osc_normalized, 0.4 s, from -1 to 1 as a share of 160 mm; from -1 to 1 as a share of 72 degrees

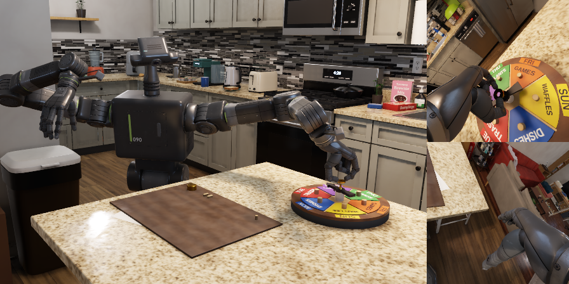R 411 -155 193, 0 0 -100, 100 0 0, 96, tips 15 -12 123, 21 106 124, 4 106 125, -13 107 122, -28 104 102. L 386 695 83, 0 0 -100, 54 -84 0, 12, tips 17 -27 107, 17 -64 108, 6 -45 63, -10 -42 56, -22 -42 51. Base. Camera 1620 566 484, -95 -19 -23, -20 98 1

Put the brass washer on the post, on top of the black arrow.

[0.000, 0.000, 0.000, 0.000, 0.000, 0.000, -1.00, 0.000, 0.000, 0.000, 0.000, 0.000, 0.000, 0.000, 0.000, 0.000, 0.000, 0.000, 0.000, 0.000, 0.000, 0.000, 0.003, -0.001, -0.049, 0.000, 0.000, 0.000, 1.00, 0.000, 0.000, 0.000, 0.000, 0.000, 0.000, 0.000, 0.000, 0.000, 0.000, 0.000, 0.000, 0.000, 0.000, 0.000, 0.000, 0.000, 0.000]
